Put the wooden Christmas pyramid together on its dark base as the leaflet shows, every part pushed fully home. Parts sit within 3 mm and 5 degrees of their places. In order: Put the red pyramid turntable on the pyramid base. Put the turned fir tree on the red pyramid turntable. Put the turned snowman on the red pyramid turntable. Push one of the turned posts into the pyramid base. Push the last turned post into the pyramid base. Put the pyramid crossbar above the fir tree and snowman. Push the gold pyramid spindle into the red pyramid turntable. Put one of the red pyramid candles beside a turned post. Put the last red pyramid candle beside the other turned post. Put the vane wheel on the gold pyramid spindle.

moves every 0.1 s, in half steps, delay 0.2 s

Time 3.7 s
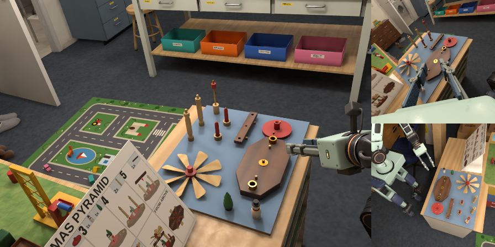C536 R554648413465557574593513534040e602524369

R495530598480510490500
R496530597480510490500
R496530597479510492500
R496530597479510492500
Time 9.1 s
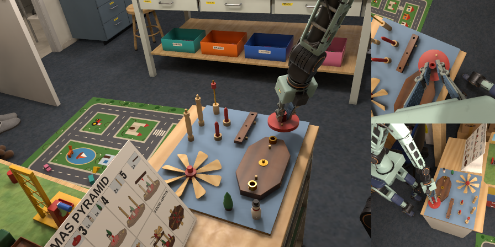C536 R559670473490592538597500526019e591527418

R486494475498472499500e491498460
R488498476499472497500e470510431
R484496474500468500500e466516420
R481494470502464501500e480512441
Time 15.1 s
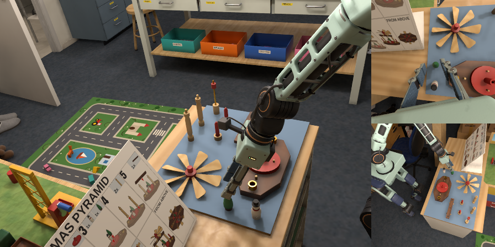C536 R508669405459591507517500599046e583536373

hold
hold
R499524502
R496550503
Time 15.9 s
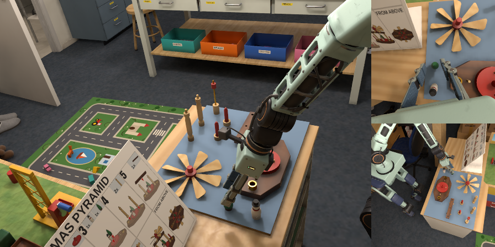C536 R507679405459591507517500599046e577543372

R500518500
hold
hold
R500500500500500500460
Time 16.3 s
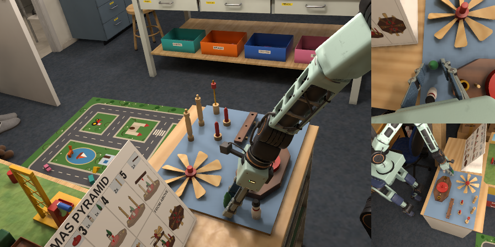C536 R507688406459591507517500599046e572552368

R500500500500500500460
R500500500500500500460
R500500500500500500463
hold
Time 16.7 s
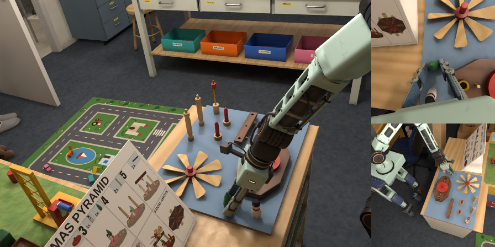C536 R507688406459591507517500599031e572552368

hold
hold
hold
R500488500
R503476504500502500500
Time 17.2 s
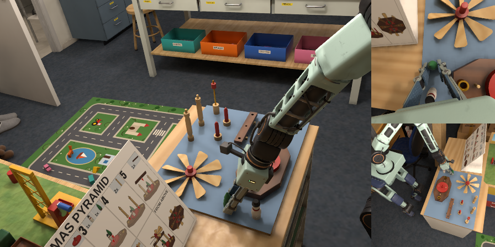C536 R507688406459591507517500599025e572552368

R513466527500508500500
R522458554500514500500
R529460575500518500500e516464535
R536466585500520500500e512470535
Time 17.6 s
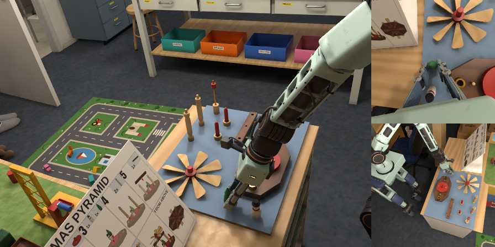C536 R508684408459591508520500598025e574547370

R537472588500522500500e510474538
R537474588501522498500e509476540
R537478588501522498500
R537484586500522500500
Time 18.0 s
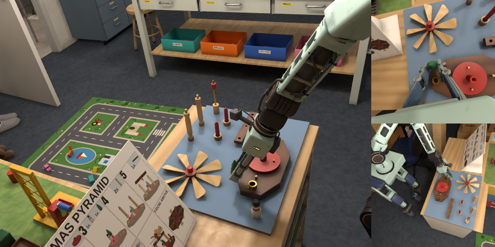C536 R516676426460591514534501594025e577540378

R529496571500518500500
R521506551502514501500
R512510529503508499500
R504510506
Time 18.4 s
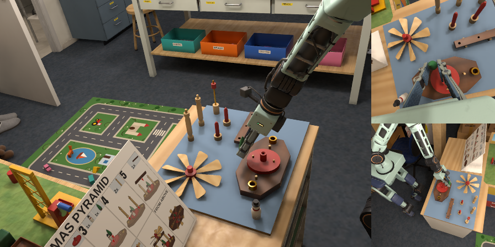C536 R524672443463591519548501587025e577537387

hold
hold
R500500500
hold
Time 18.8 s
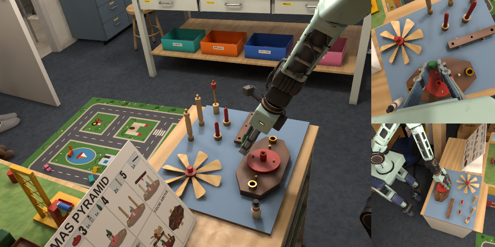C536 R525674447464591522551500586025e576539387

hold
R512502495
R523504489
R524504488
R521504488
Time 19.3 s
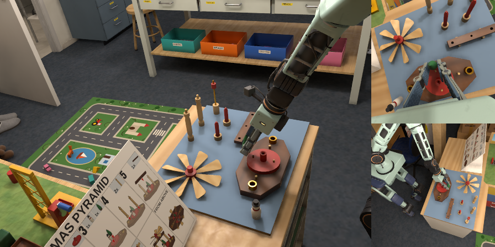C536 R527675446464591522551500586025e576539386

R513506493
R505506498
R500510500
R500512500
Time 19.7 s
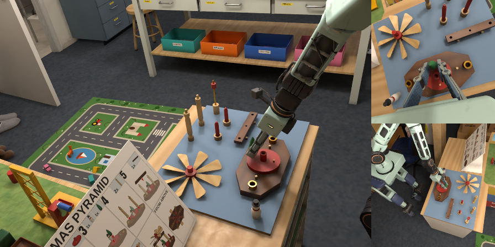C536 R531676444464591522551500586025e576540382

R500516500
R500518500
R503514499
hold
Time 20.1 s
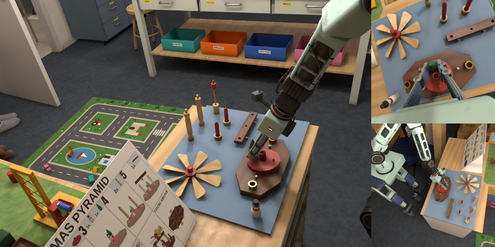C536 R530678444463590522551500586025e574543381

hold
R501502498498500499515
R501500498
hold
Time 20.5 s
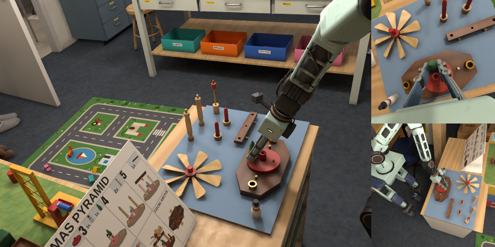C536 R530679444463590522551500586025e573544381

hold
hold
hold
hold
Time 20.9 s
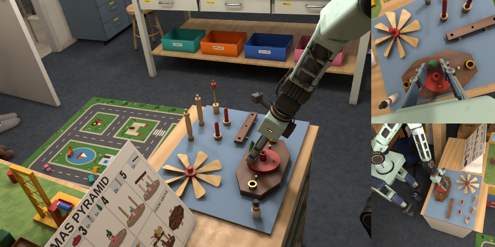C536 R531679444464591521551500586040e573544382

R499474502
R499448502
R500430500
R500426496500500500506e569430532
R494434472500492500500e568442516
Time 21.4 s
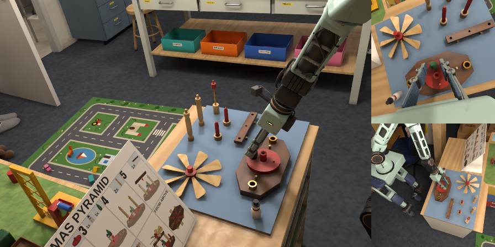C536 R531672444464591521551500586040e578538384

R491452442500484500500e559458498
R491478415501478498500e540474482
R491496402499474497500
R489508396499472497500
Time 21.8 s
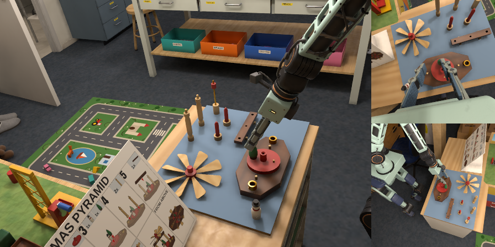C536 R530659435462591518544500590046e592525388

R491516397499472497500
R491524397499474497500
R491530402499474497500
R493532420499478497500
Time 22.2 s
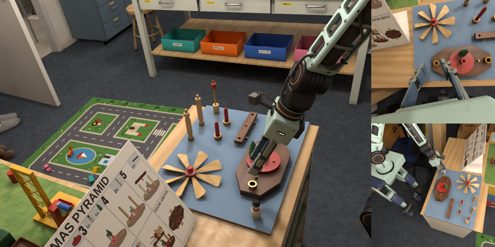C536 R527662412461592510525500597046e596523383

R497530445498486499500
R496522471498492499500
R497512492
R499506502
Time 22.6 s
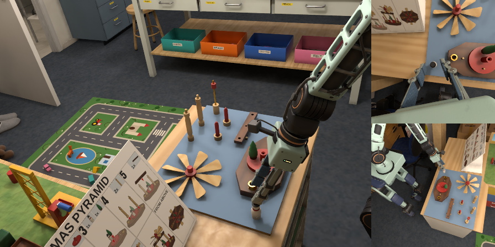C536 R526668397462592505511499599046e593527375

hold
R502500501
hold
hold
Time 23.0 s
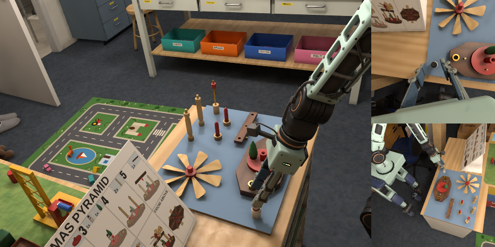C536 R526669397462592504511500599046e591529374

hold
R501524498
R501548498
R498564499500500500500
R499568502
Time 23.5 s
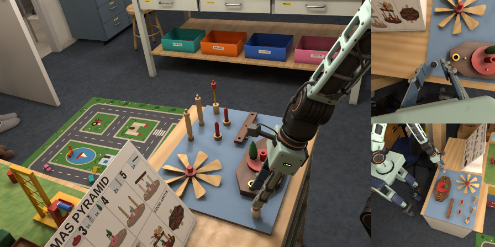C536 R526671397462592504511500599046e590530372

R502556501
R501536498
R500516500
hold
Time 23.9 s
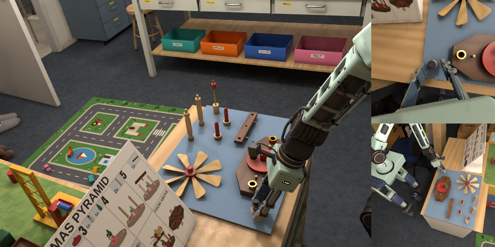C536 R526685397462592504511500599046e581544360

hold
R502500501500500500460
R502500501500500500460
R500500500500500500460
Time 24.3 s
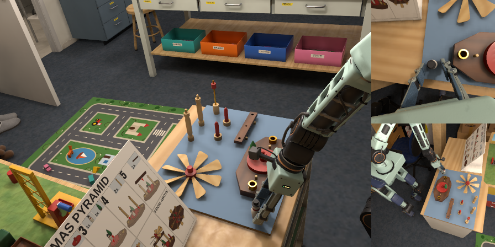C536 R526687397461592504511500599046e580547359

R500500500500500500464
R500500500
hold
hold
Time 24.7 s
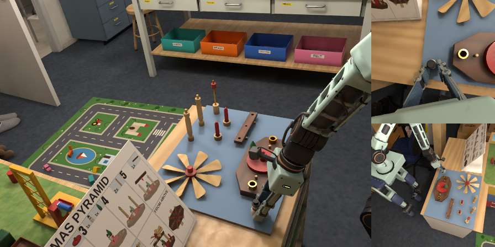C536 R526687397461592504510500599024e580547359

hold
R500488500
R503474504500502500500
R516464526500510500500
R528460547500518500500
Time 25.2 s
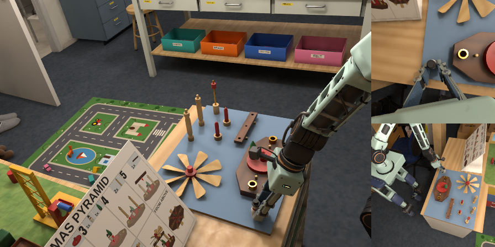C536 R526686397461592504511500599024e581546359

R540462563500526500500
R548464573500530500500
R550470579501530498500
R550476579501532498500
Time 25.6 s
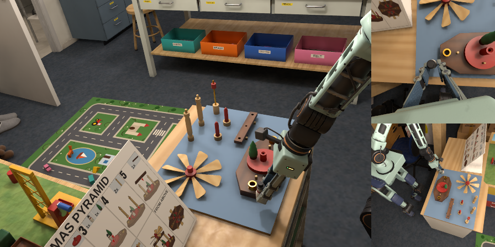C536 R532678406462592509523500597024e585537365

R550480579500532500500
R549482576500530500500
R540494563501526498500
R529506546501518498500
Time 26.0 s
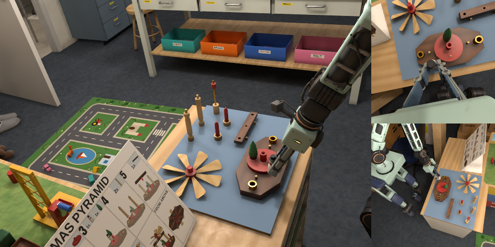C536 R543672423465592517546501589024e589531374

R515510523501510498500
R506510505
hold
R498504499
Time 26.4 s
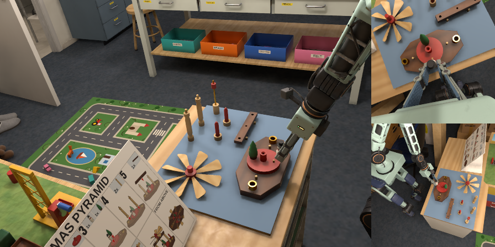C536 R550672433468592522558500581024e587531378

hold
hold
hold
R488500505e494508495
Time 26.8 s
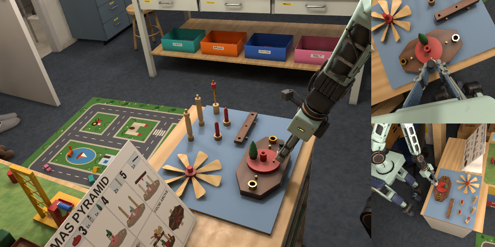C536 R550673433469592522558500581024e586532377

R479502510e490510502
R478504513e489506513
R480504512e488506514
R488506505e490506506
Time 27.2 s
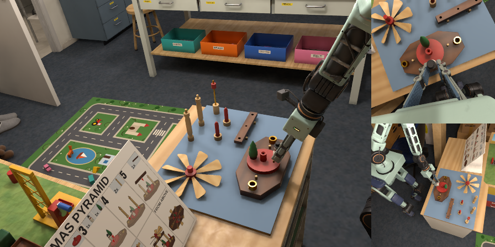C536 R547673435469592522558500581024e585533377

R496506503e492508498
R500508500501500503500e491512491
R500512500e487516489
R500516500e483520489
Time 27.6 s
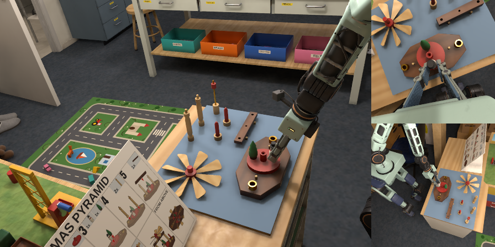C536 R545675436469592522558500581024e583534379

R500518500e483520489
Re488516492
hold
hold
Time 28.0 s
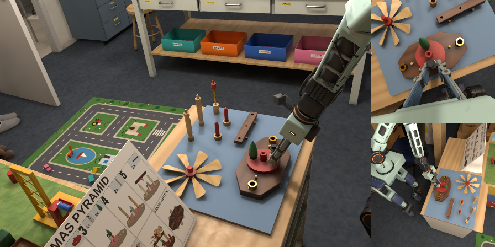C536 R545678436468592523558500581024e580538376

R500502500498500499516
R500500500
hold
hold
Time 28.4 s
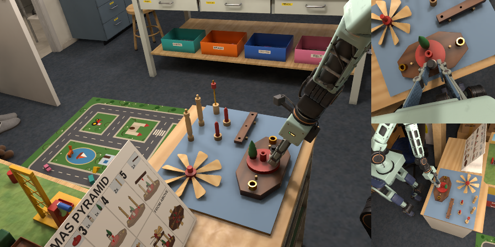C536 R545678436468592522558501581031e579538376

hold
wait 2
R498478499
R498454499
R500440500
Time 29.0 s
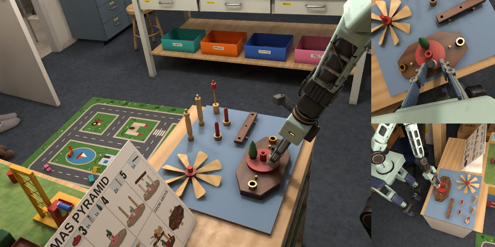C536 R545678436468592522558501581040e579538377

R499438502
R488452510e556452562
R477474520501500498500e525478553
R467484521
